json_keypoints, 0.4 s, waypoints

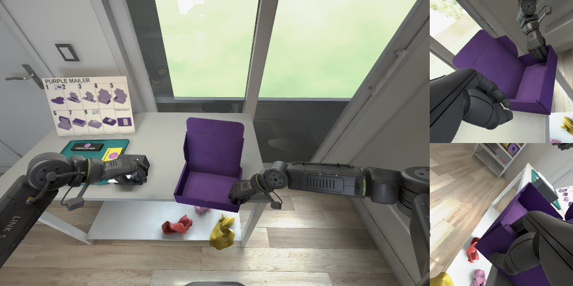R 406 -87 828, -1 4 -100, 7 100 4, 4, tips 14 31 104, 18 48 105, 3 48 104, -10 47 102, -23 46 91. L 401 225 986, 14 -21 -97, -53 81 -25, 3, tips 13 -32 104, 18 -47 105, 3 -48 105, -11 -47 102, -23 -50 92. Base. Head 0 45. Camera 134 0 1416, 71 0 -71, 0 -100 0
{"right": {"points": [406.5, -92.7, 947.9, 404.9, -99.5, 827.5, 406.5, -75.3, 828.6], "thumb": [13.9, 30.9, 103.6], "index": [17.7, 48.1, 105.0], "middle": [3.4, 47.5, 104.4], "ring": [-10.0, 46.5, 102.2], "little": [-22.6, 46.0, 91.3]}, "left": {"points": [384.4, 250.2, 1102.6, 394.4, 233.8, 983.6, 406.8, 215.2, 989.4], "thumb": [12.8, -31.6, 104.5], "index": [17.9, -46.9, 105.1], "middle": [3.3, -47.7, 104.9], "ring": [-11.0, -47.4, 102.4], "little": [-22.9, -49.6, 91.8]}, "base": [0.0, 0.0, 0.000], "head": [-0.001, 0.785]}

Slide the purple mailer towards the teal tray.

{"right": {"points": [446.1, -42.2, 948.8, 445.4, -46.6, 828.4, 446.8, -26.6, 829.4], "thumb": [11.8, 41.0, 99.8], "index": [17.3, 38.5, 101.4], "middle": [3.5, 45.0, 103.5], "ring": [-10.3, 44.8, 100.7], "little": [-22.6, 46.9, 91.3]}, "left": {"points": [384.2, 251.0, 1102.7, 394.3, 234.3, 983.7, 406.5, 215.9, 989.5], "thumb": [12.8, -31.5, 104.5], "index": [17.8, -47.0, 105.8], "middle": [3.3, -48.7, 105.4], "ring": [-11.0, -47.5, 102.5], "little": [-22.9, -49.9, 91.8]}, "base": [0.0, -0.2, -0.001], "head": [-0.001, 0.784]}
